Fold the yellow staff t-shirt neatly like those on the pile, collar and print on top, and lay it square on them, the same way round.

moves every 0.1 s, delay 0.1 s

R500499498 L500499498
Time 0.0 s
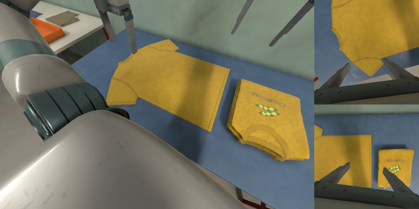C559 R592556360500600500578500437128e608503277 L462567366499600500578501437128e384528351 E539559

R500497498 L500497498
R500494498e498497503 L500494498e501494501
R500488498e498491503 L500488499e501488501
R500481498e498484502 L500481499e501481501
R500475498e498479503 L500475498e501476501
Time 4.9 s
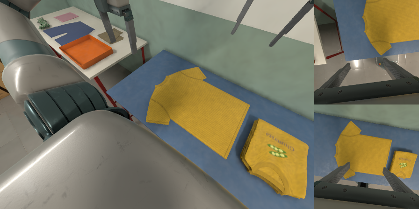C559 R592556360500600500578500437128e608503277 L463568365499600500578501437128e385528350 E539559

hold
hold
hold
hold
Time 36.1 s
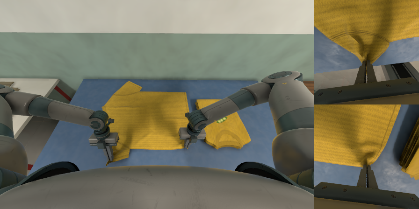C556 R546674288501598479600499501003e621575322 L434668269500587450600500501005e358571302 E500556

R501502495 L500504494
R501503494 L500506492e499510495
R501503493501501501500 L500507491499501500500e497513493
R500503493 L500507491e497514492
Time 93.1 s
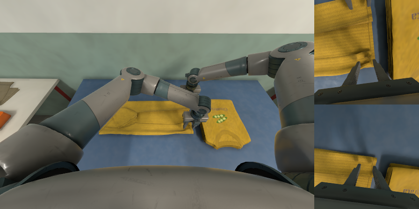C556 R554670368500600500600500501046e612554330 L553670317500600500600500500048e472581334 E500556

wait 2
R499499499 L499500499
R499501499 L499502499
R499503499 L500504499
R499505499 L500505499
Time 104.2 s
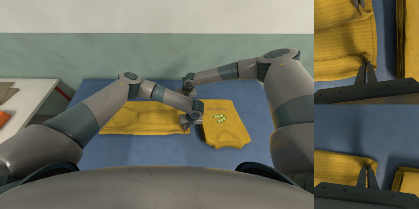C556 R549678369500600500600500501006e608560333 L548678318500600500600500501006e468587334 E500556

R497500498500500499500 L496500499500500500500
R495498499 L494498499500500499500
R491494499500500498500 L491494499500500498500
R488490499500500498500 L488489499500500498500
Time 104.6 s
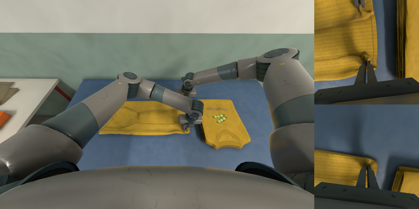C556 R548678369500600500600500501006e607560333 L547678318501600500600499501005e467586334 E500556

R485485498500500497495 L485485499500500497500
R484482498500500497500 L484482499500500497500
R483481498500500497500 L484482499500500497500
R485483499500500497500 L485483499500500497500
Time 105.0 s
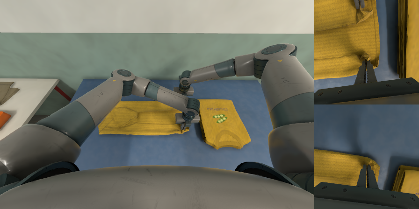C556 R544673368503600500600497501004e604558334 L543673318504600500600496501005e461585336 E500556

R488487499500500497500 L488487498
R491490499 L491490499
R494493499 L494494499500500499500
hold
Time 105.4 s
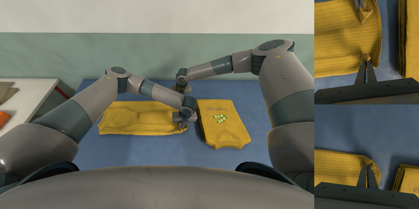C556 R541669368506600500600494501004e600555336 L540669317506600500600494501005e456582337 E500556

hold
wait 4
R499500499
hold
hold
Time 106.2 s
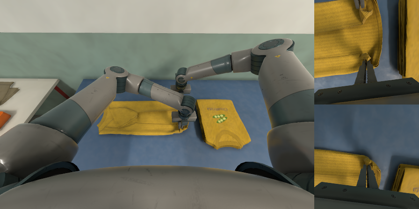C556 R540669368506600500600494501004e599554336 L539669317507600500600493501005e454582338 E500556

hold
R496496499500500499500 L496496499
R492493499 L493493498500500499500
R489489500500500498500 L490489498500500498500
R487488500500500497500 L488488498
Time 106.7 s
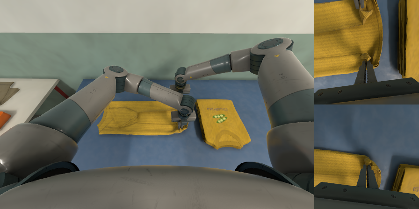C556 R539668368507600500600493501004e598554337 L538668317507600500600493501005e453582338 E500556

R486486500500500497500 L486486498500500498500e482490505
R485484500500500497500 L484484498500500497500
R482481500500500497500 L482482497500500497500
R479479500500501496500 L479480497500500497500
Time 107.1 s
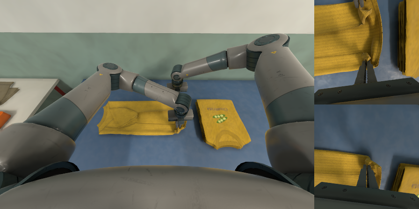C556 R535664368510600500599490501004e594552338 L534663317510600500599490501005e448579339 E500556

R476477501500501496500 L476477497500500496500
R473474501500500495500 L473474497500500496500
R470471501500500495500e465483508 L470472497500500495500
R468469501500500494500 L469470497500500495500
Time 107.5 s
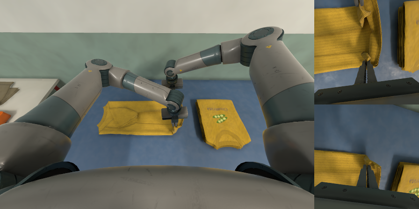C556 R527656369514599500599486500004e587548341 L526656316514599500599486501005e438575341 E500556

R466468500500500493500 L466468497500500494500
R464466501500500493500 L465466497500500493500
R462465500500500493500 L463465497500500493500e444478494
R461464501501500493500 L463465496500501493500
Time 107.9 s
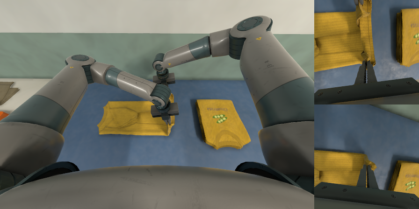C556 R516647370521598499598479500004e574542343 L516646316521598501598479501005e423571340 E500556

R462465500501500493500 L462466496500501493500
R462466500500500493500 L463466496500500493500
R463468500500500493500 L464468497500500493500
R465470500500500492500 L465470497500500493500
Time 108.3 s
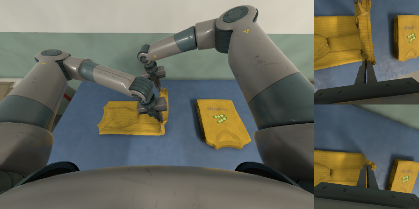C556 R504635370529596500596471500004e560536343 L504635315529596501596471500005e405563337 E500556

R468472500500500492500 L468473498500500493500
R470474499501500493500 L470475498500500494500
R473477499501500494500 L474477498500500494500
R476480499501500494500 L477479498499500495500
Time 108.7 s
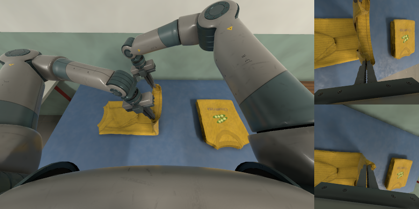C556 R494626370537593500593463500004e545533342 L493626315537593501593463500005e387559329 E500556

R480482499500500495500 L480482498499500495500
R482484499500500495500 L482484499500500496500
R485486499500500496500 L485487499500500496500
R486488499500500496500 L487489499500500497500e475493481
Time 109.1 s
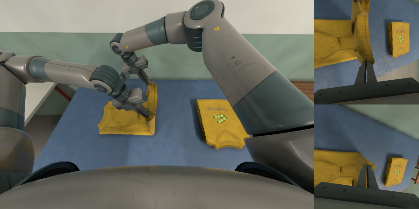C556 R487621371542591500591458500004e534532339 L486621315542591500591458501005e375556321 E500556

R488490499 L489490499500500497500e480492483
R490491499501500497500e480501493 L490491499e481494485
Re486500495
L497496499500500499500
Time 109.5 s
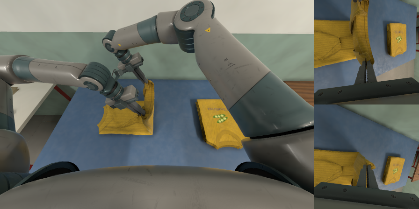C556 R482618371545589500589455500004e527532337 L482617315545589500589455501005e368553315 E500556

R500498499500500500500
R501499499
hold
hold
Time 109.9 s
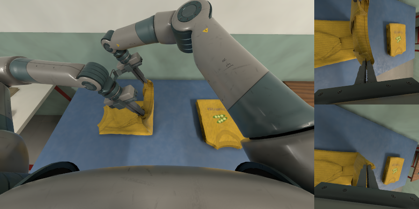C556 R482618371546589500589454500004e525532337 L482617315545589500589455501005e367554314 E500556

hold
R502499498 L502499498
R503499498 L503499498
R504499499
L503499498
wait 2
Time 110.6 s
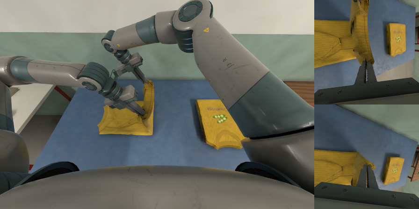C556 R482618371546589500589454500004e526532337 L482617315545589500589455501005e367554314 E500556

R501498498
hold
R502499498
R503499499 L503500499
R505499499 L504500499 B500502501
